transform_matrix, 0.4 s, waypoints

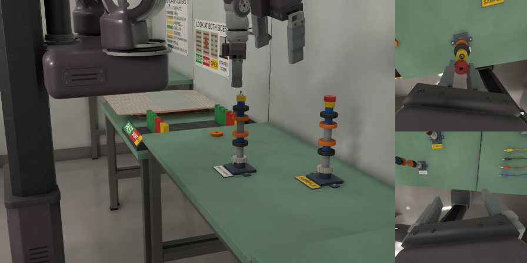R 323 -256 438, 23 23 -95, 17 -97 -19, 94. L 470 228 283, 0 0 -100, -41 -91 0, 30. Base. Camera -171 -1098 543, 35 90 -27, 93 -36 -1
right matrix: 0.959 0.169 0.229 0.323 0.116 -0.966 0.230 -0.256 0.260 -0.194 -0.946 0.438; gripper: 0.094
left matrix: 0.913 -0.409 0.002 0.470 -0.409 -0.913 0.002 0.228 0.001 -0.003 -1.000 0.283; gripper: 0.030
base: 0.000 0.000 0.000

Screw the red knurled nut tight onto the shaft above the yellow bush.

right matrix: 0.958 0.170 0.230 0.324 0.116 -0.966 0.231 -0.256 0.261 -0.194 -0.946 0.438
left matrix: 0.912 -0.409 0.005 0.483 -0.409 -0.912 0.004 0.223 0.003 -0.006 -1.000 0.272; gripper: 0.000
